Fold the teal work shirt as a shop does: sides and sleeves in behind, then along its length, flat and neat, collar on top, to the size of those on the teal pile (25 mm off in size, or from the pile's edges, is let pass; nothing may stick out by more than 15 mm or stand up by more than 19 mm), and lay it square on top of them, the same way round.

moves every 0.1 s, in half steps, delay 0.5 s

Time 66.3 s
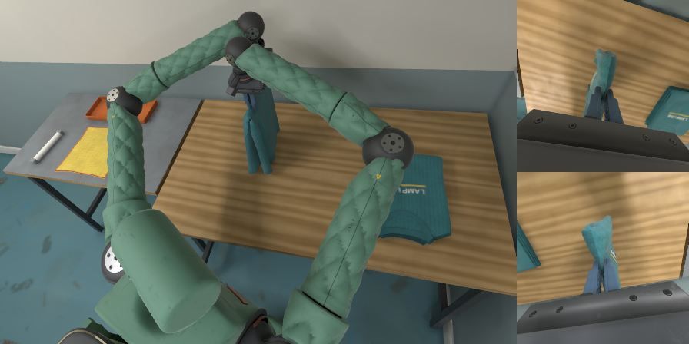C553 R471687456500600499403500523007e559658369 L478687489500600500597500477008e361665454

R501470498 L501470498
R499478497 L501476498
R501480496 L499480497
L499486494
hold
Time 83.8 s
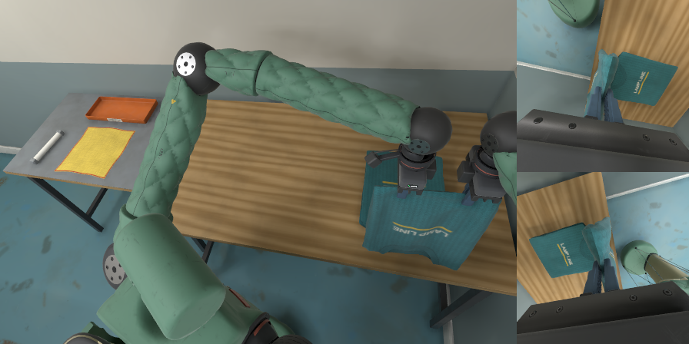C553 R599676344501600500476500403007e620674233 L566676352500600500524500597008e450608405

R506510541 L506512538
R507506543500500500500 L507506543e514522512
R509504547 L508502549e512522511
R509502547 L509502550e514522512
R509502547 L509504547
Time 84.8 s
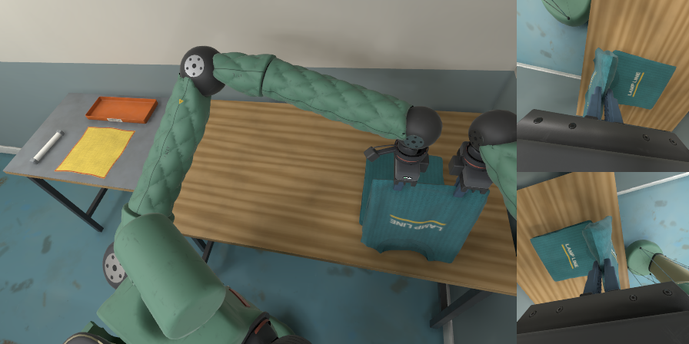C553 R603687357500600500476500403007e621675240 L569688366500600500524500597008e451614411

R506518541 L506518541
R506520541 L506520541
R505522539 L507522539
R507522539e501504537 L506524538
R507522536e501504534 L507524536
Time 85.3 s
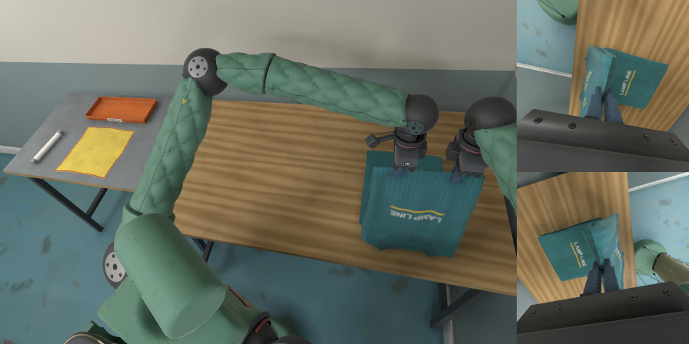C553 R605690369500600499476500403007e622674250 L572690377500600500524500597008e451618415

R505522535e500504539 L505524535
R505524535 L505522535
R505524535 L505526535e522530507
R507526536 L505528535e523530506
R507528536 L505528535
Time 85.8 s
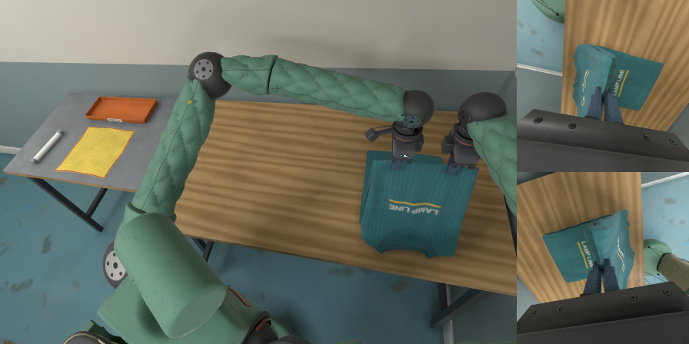C553 R608697380500600500476500403007e623674258 L574697388500600500524500597008e452624419

R504528534 L505526535
R505528532 L505528535500500500500
R506530533497500501500 L505530532497500501500
R506530533494500501500 L505530532496500502500e524544511
R505530535494500501500 L505532535494500501500e525546512
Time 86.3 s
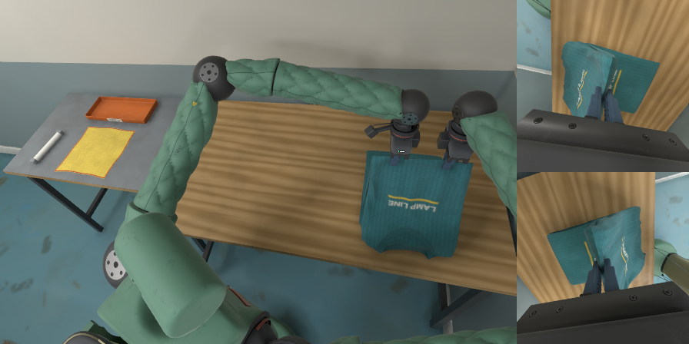C553 R610704389500600500476500403007e623675266 L577705397500600500524500597008e453628422

R505530532494500501500 L506532533494500501500e524548511
R503530531492498502500 L505530532492498502500e523552513
R506528531490498500500 L503530531491498503500e523554513
R505528532490500500500 L505530532489500502500e524558514
R505530532489500502500 L505530532489500502500e525558512
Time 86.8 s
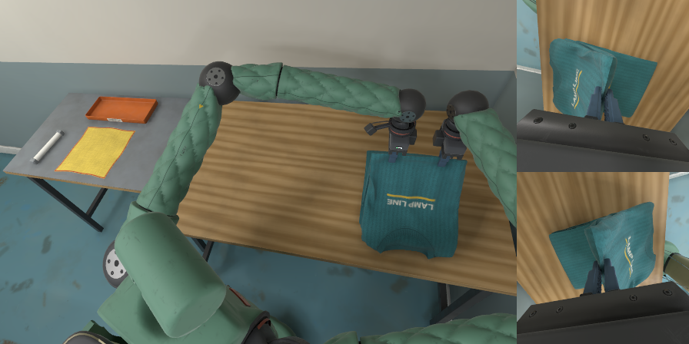C553 R613713398499600497476497403007e622678274 L579713406498600498524503597008e454635425

R505532532489500502500 L506530533489500502500e528560509
R506530533489500502500 L506530533489500502500e528564509
R506528533489500502500 L505532532489500502500e529564508
R505528532488500504500 L505530532487498501500e527562506
R505530532488500504500 L505530532486498503500e530562501
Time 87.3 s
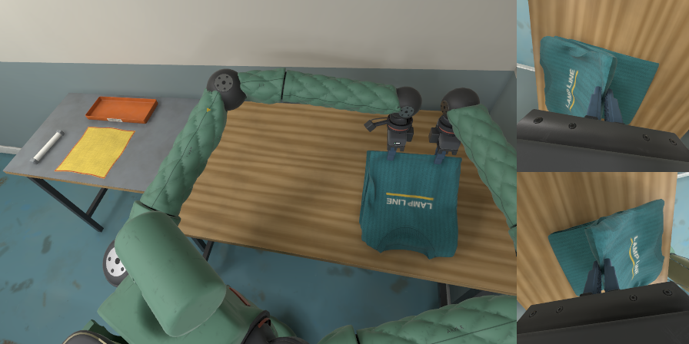C553 R615721406498599489476489404007e621679285 L581722414497599489524511596007e457645429

R505530532487500501500 L503530531488500504500
R506530531487500501500 L506530531489500502500
R506530531489498502500e474516570 L506530531489500502500
R506530531489498502500e470504572 L504532529489500502500
R505530532490500500500e467494574 L504532529491500503500
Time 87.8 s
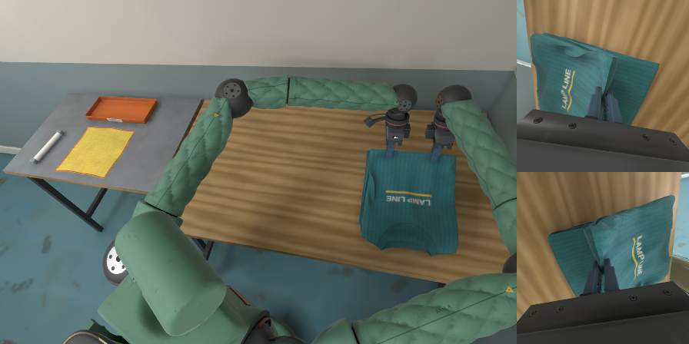C553 R617730415494597478476478405007e618682298 L583730423495597478523522595007e459656433

R503530531492500502500e468508572 L503530531491500503500
R506528531492500502500e467522574 L505530532492500502500
R506530531492500502500e465532573 L506530531493500500500
R504530529494500501500e465530568 L505530528494500501500
R502526526496500499500 L502526526496500502500
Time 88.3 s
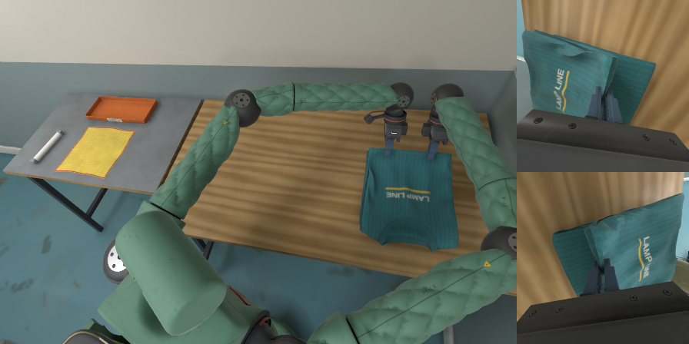C553 R619739423492594468478467408007e613683312 L585739431492594468523533592007e463668434

R503520521 L501522523497500501500
R500516517 L500518517
R500514514500500500500 L500514514
R499510512 L499510509
R502508508 L499508509
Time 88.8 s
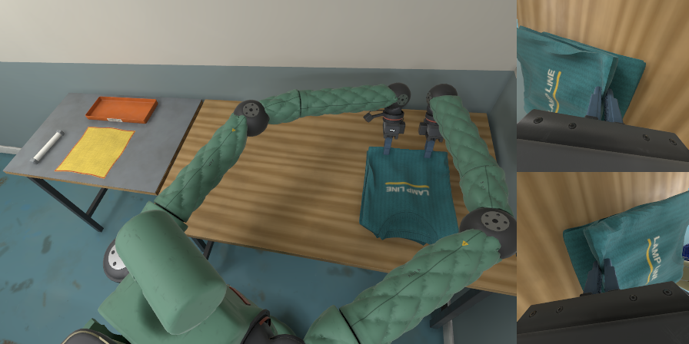C553 R621748432491592462478460411007e607685325 L587748440490592462522539589007e468678432

hold
hold
L496496499500500500500
hold
hold
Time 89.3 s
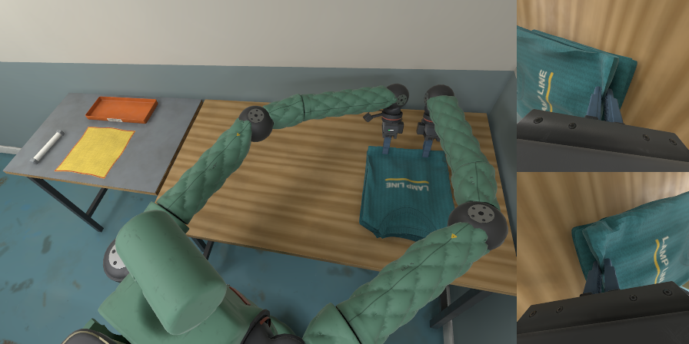C553 R622753436491591461478459411007e604688332 L588753444490592461522540589007e471683431

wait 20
R497500501 L496500502
R498500503 L497502505
R497502505 L497502505
R497502505 L497502505
R497502505 L495502504
R498500503
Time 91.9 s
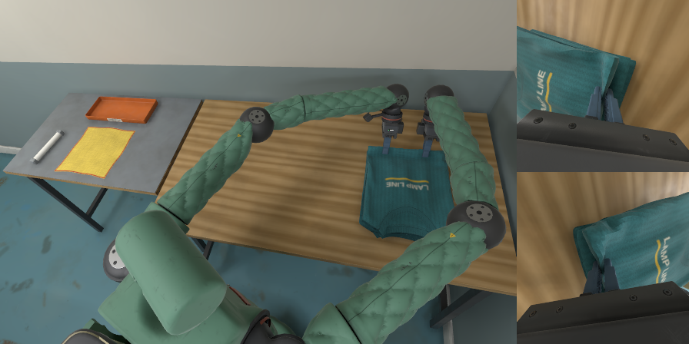C553 R622753436491591461478460411007e603689332 L588753444490591461522540589007e472684430

L496500502
R497500501500500500500
hold
hold
R498498499
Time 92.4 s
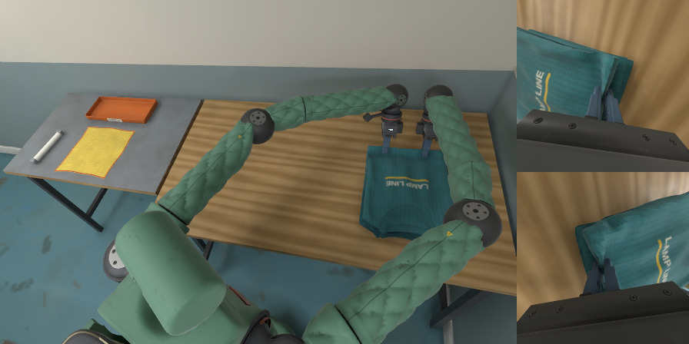C553 R622754438491591460478459411008e602689334 L588754445490591461522541589008e472685430

hold
R497496498 L495496497
hold
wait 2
R498498499500500500540 L496498499500500500540
R498498499500500500540 L496498499500500500540
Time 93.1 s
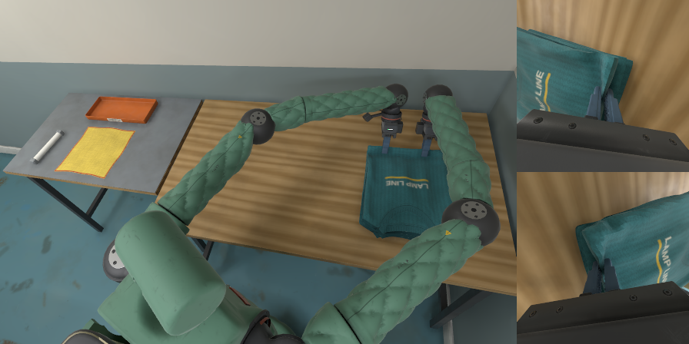C553 R622754438491591460478459412008e602690335 L588754446490591460522541589008e472686430

R496498499500500500540 L496498499500500500540
R497496498501500498540 L496498499500500500540
R497494498501500498523 L497496498500500500538
hold
hold
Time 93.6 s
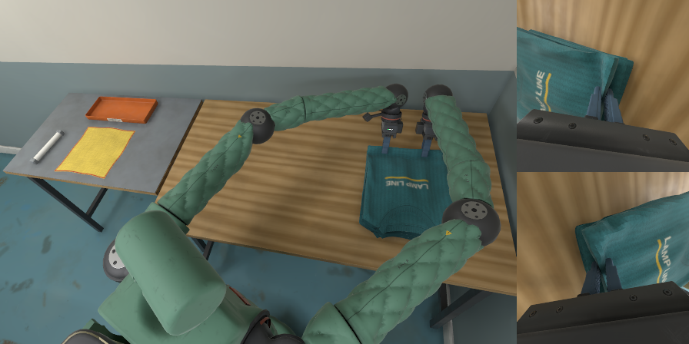C553 R622754438490591460478458412022e602690335 L588754445490591460522541588008e472685430

hold
hold
hold
hold
hold
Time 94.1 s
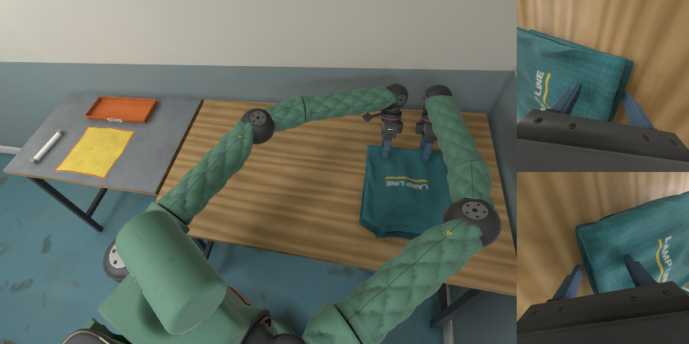C553 R622754438491591460478459412075e602689334 L588754445490591460522541588075e472685430

R497496498
R495496497502500501500
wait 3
R499488502500500500535 L496488502501500498535
R501478503 L497478505
R499464502 L495464504
R498454499 L494456498
R497442493504500498500 L492442494506500499500
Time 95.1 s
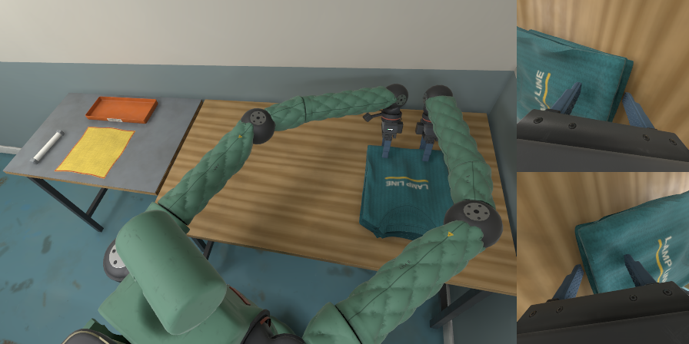C553 R622754437490591461478459411075e603690334 L588754445490591460522541588075e472685430

R496436488509500497500e502478494 L490436490511500498500e510470490
R496430481512500496500 L487430484512500496500e500456493
R496428473514500497500 L484430474512500496500
R496436466514500497500 L480436469514500497500
R496440463514500497500 L479440467514500497500
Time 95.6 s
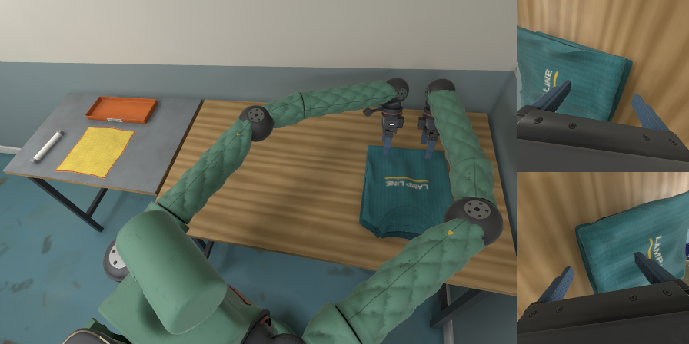C553 R622747438490592461478460411110e602687334 L588747446490592461522540589110e471683431

R494442459512500496500 L480442462512500496500
R493442457512500496500e518482452 L477442463512500496500e486460495
R491446453514500497500 L478444458512500496500e490456490
R493444449514500497500 L477446455514500497500
R493448449514500497500 L477448453514500497500
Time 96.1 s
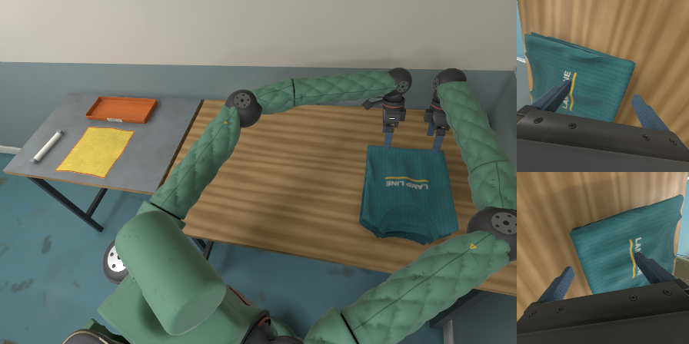C553 R622731432493596472477471407110e608679322 L585731441492596472523529593110e464667433

R492450451512500496500 L478450451512500496500
R492450448512500496500 L477450453512500496500e492462487
R491450450514500497500 L478450454512500496500e497460483
R491448450514500497500 L478448454514500497500e499462480
R489450452511500498500 L481452453512500496500e501468481
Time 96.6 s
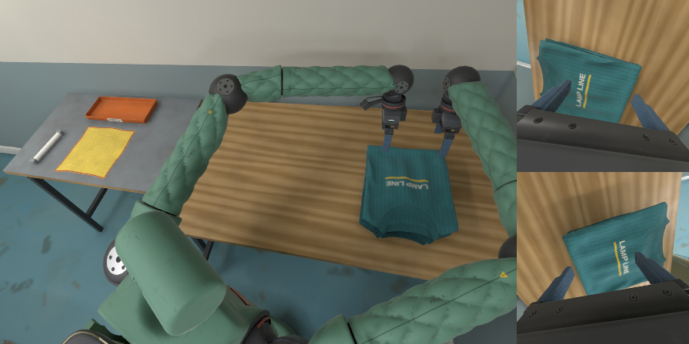C553 R621717420496599483476483404110e615673304 L580718430495599484524517596110e456652433

R490456457508500498500 L485456458509500497500e505474482
R492462466507500500500 L488460468507500497500
R492470476 L490470476
R494476484 L492478483502500501500
R496486492 L494486491
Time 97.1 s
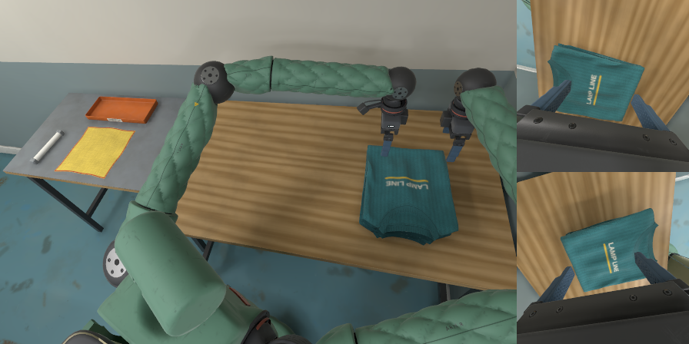C553 R619705407500600496476496403110e619670286 L575705418498600496524504597110e449638430

hold
R497496498
L497498498
hold
hold
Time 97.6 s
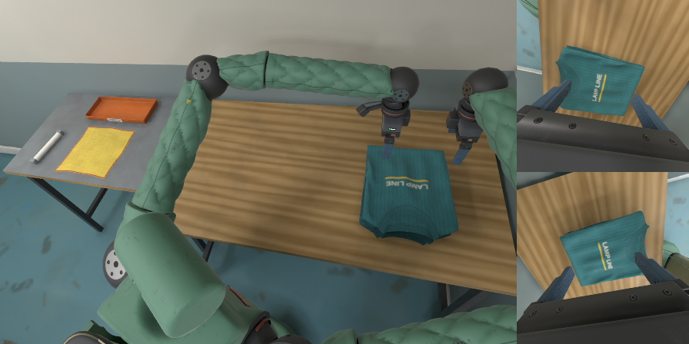C553 R618698400500600500476500403110e621669277 L573698411499600500524500597110e447630427

R503504507501500498460
R510514517501500498460
R517528528500500500460e497510537
R521538536500500500460
R526548540500502500468
R527554538
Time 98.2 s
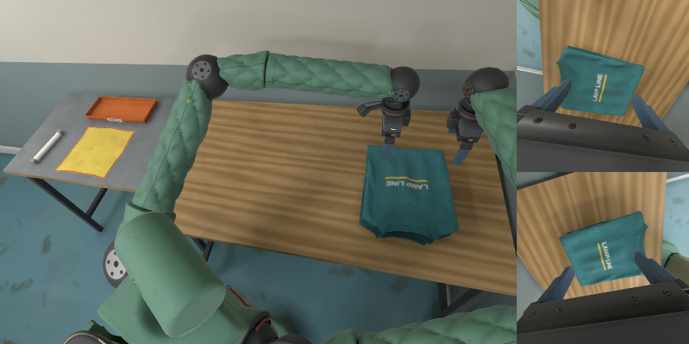C553 R618698400500600500476500403110e621669276 L573698411499600500524500597110e447630426

R526558537
R522560535e496526545
R520562531
R517562528
R515566525
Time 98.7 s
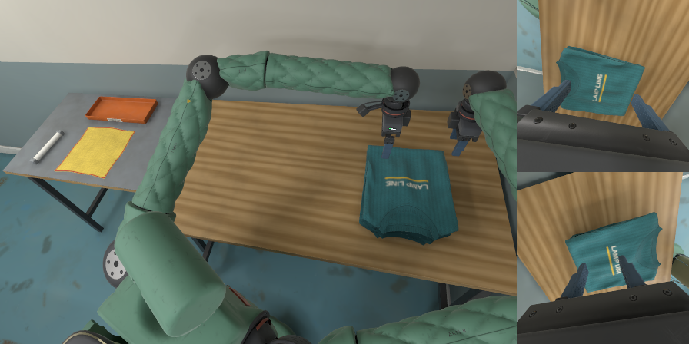C553 R624708408500600499475499403055e620671282 L573698411499600500524500597110e447630426

R513568521
R510568514e496532534
R507572512e496534527
R503566509e496532527
R501562506
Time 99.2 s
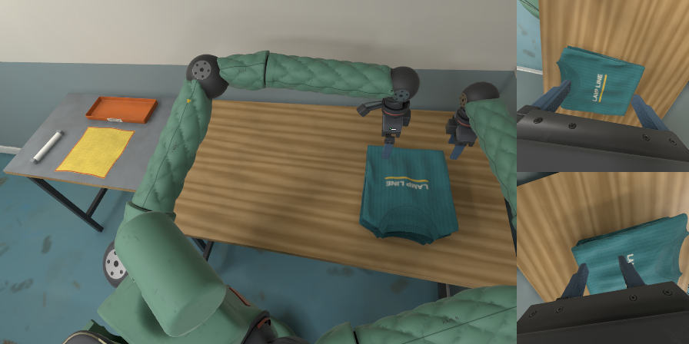C553 R631724417500600500475500403055e620677290 L573698411499600500524500597110e447630426

R499546502
R498532499
R497516501
hold
hold
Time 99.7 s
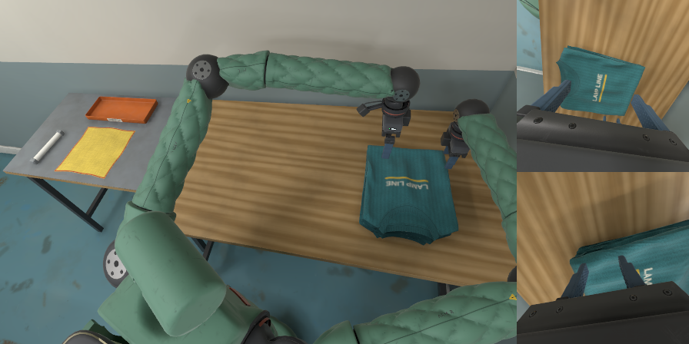C553 R633743421500600500475500403055e620684294 L573698411499600500524500597110e447630426

hold
hold
hold
R498502499
R497510498
R497516498
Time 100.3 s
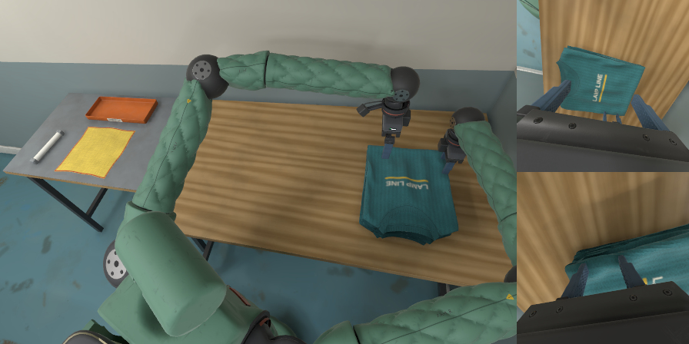C553 R633750421500600500475500403055e620688294 L573698411499600500524500597110e447630426

R497516498
R497514501
R497514501
R497510501
R498502499
R498498499
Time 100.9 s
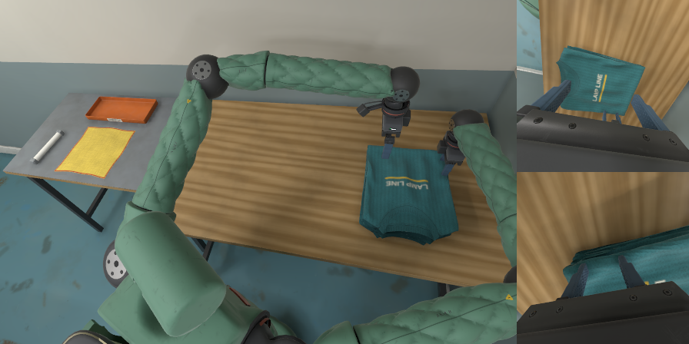C553 R633752421500600500475500403055e620689294 L573698411499600500524500597110e447630426

hold
R498500499
R497502498
hold
hold
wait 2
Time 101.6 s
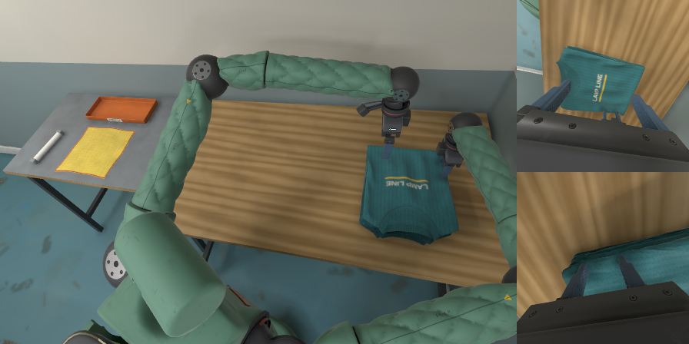C553 R633755421500600500475500403055e620690295 L573698411499600500524500597110e447630426

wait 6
R498490499
R498476499
R497460498
R493444495
R490428493
R488422489e496474509
R486420485e497474505
R484424482e497476501
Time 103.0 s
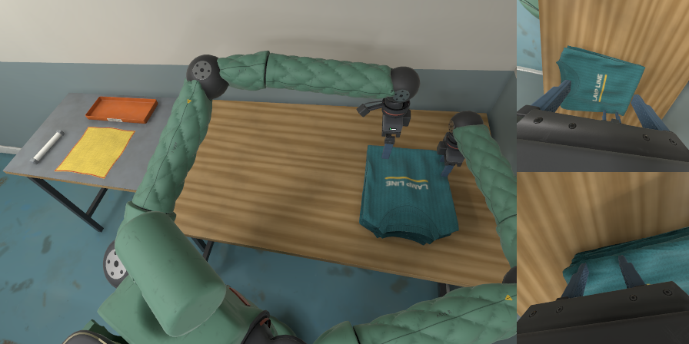C553 R634753421500600500475500403055e620690294 L573698411499600500524500597110e447630426

R480426479500498500500e498480499
R478428475e499480494
R476428471e499480494
R474428468
R472430466
